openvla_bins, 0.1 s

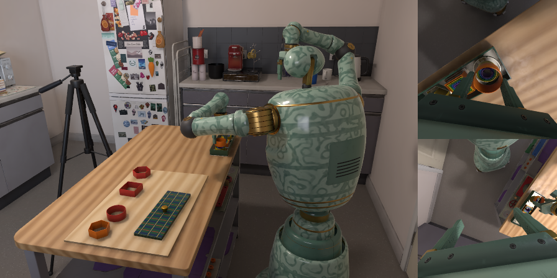R 398 -311 1622, 1 93 36, -89 18 -42, 110. L 59 6 1707, 1 93 36, -85 20 -49, 58. Base. Camera 695, -2 -93 -36

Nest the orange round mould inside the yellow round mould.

128 128 128 128 128 128 255 128 130 129 128 128 128 124 128 128 128
